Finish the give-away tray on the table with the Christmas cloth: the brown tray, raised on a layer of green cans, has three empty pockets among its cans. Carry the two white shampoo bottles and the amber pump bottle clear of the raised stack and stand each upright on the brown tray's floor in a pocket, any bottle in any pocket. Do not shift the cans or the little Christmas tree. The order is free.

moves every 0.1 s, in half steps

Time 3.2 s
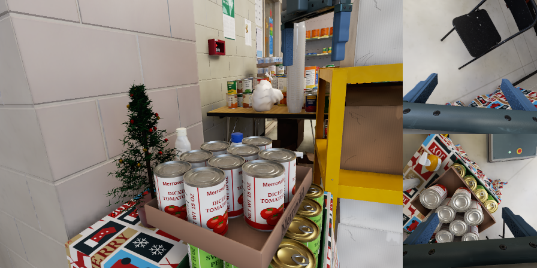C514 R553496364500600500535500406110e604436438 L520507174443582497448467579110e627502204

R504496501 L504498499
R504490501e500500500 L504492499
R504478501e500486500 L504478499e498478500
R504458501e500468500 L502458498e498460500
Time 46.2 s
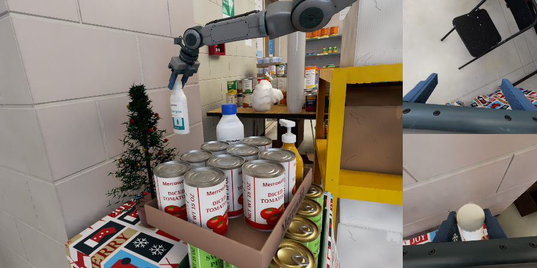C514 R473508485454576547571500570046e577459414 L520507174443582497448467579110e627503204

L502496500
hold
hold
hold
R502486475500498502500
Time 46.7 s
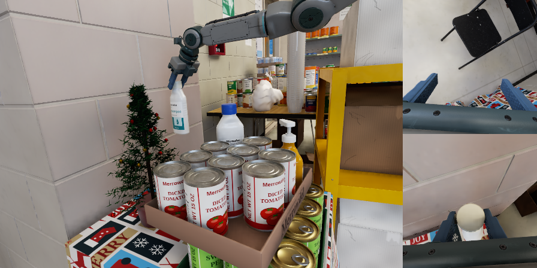C514 R472507485454576547571500570046e577459414 L520507175443582497448467579110e627503204

R502480451500494502500
R504470414500490502500
R514460388502488500500
R524452366500486500500
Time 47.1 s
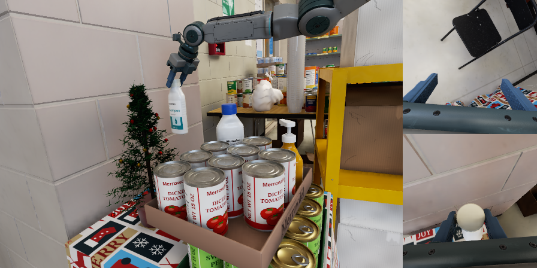C514 R472505475452575545569500573046e584462419 L520507175444582497448467579110e627503204

R534448354500484500500
R541448349500484500500
R547448348500484500500
R551452347500484500500
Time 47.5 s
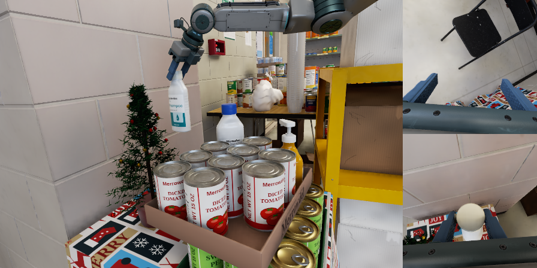C514 R477498453449575541563500578046e596459428 L520507175443582497448467579110e627503204

R553452347500482500500
R553456347500482500500
R551460345500480500500
R547466344500478500500
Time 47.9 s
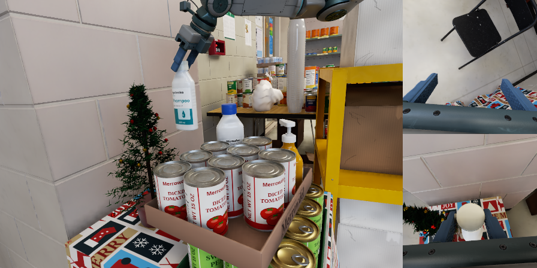C514 R484492430445575537555500583046e602450434 L520507175443582497448467579110e627503204

R544472340500476500500
R542476341500472500500
R540480339500470500500
R540484339500466502500
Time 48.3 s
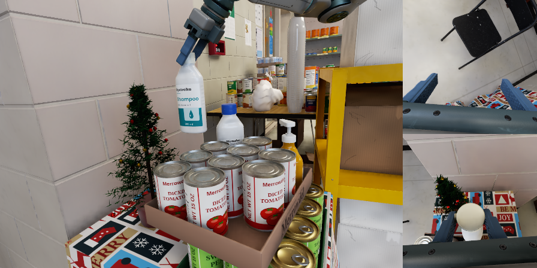C514 R489489409442576530545499589046e602453433 L520507175443582497448467579110e627503205

R539486337498466502500
R541490337498464502500
R543492337498462500500
R546494338500460500500 L504498497
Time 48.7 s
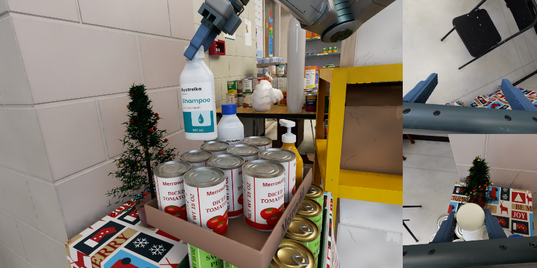C514 R495488385437575519528500596046e600469425 L520507175443582497448467579110e627503205

R548494340500460500500
R552496341500460502500
R557498342498460502500
R560502348498460502500
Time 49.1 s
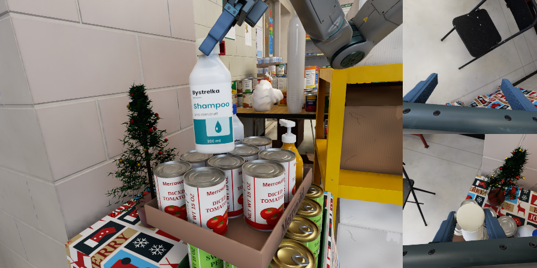C514 R502488360435576506508499600046e598488409 L520507174444582497448467579110e627503205

R562504360498462500500
R553504384500468500500
R544502411500476500500
R529498444500484500500
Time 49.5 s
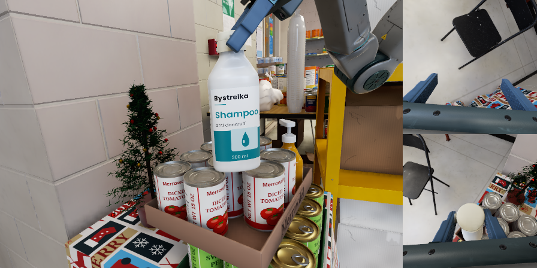C514 R511489338435575492487499599046e600502392 L520507174443582497448467579110e627503205

R517498471
R510496488
hold
hold
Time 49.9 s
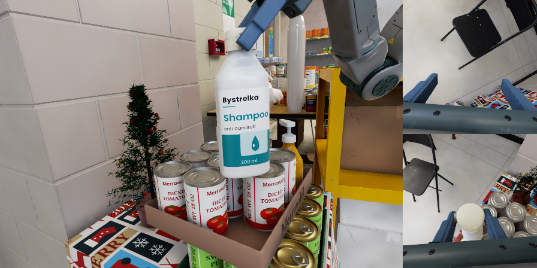C514 R513490334435576490483499599046e600504388 L520507174443582497448467579110e627503205

hold
R502512500
R502530500500500502500
R502550502
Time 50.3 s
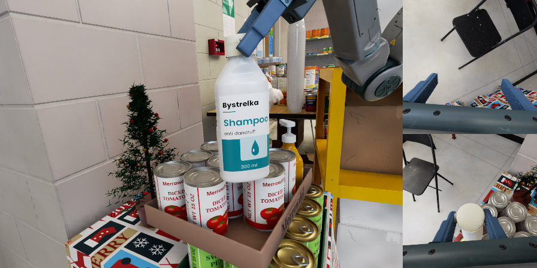C514 R513491334435575490483499599046e601505388 L520507174443582497448467579110e627503205

R504562501
R504568501
R504572499
R504572499
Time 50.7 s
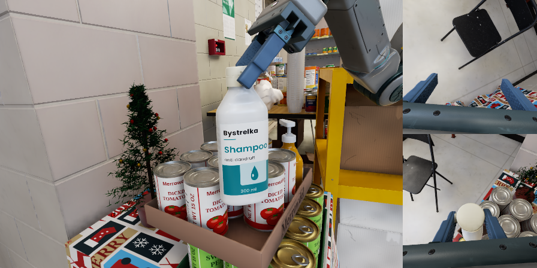C514 R512503335435575489483499599046e609509388 L520507174443582497448467579110e627503205

R504574499
R504574499
R504572499
R504562499
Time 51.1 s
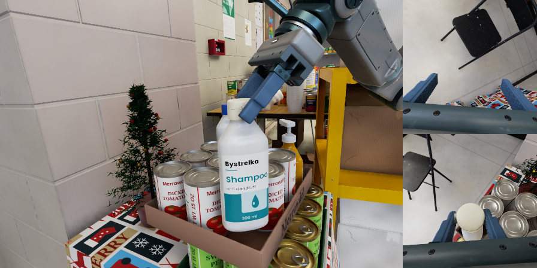C514 R512514335435575490483499599046e616512386 L520507174443582497448467579110e627503205

R504550499
R504538499
R504532499
R504526499
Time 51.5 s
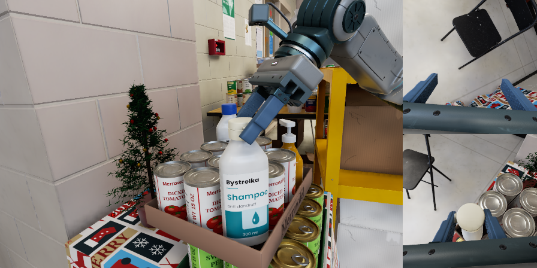C514 R512522335435575490483499599046e620514384 L520507174443582497448467579110e627503205

R504524499500500500527
hold
hold
hold
